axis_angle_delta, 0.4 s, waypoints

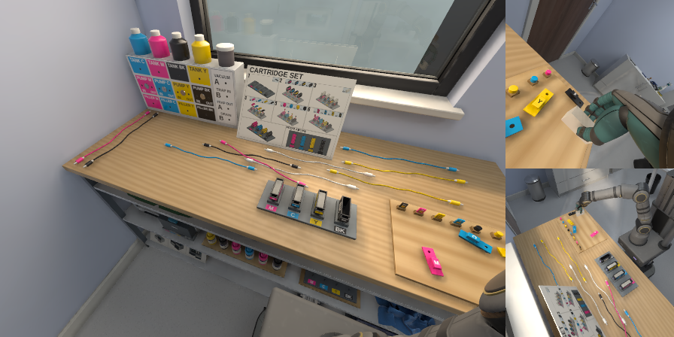R 366 -360 106, 1 0 -100, -7 -100 0, 14, tips 13 26 104, 20 53 105, 5 52 105. Base. Camera 15 187 552, 65 25 -72, 36 -93 0

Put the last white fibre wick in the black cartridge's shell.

position: 2.4 18.1 1.0; rotation: 0.08 0.18 0.98 2.1; gripper: 0.0; thumb: 0.1 1.5 -0.5; index: -0.1 -0.7 -0.2; middle: 0.0 -0.7 -0.3
base: 0.0 0.0 0.0
